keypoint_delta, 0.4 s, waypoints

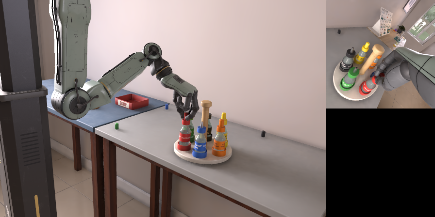R 100 400 1114, 10 100 1, 88 -8 -46, 2, tips 20 46 147, 30 63 149, 6 69 150, -13 51 67. Base. Camera 561, 1 32 95, 100 -4 0

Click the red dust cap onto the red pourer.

R500510501504500497496501501t500499500i500500499m500501500r500499500 B500500500
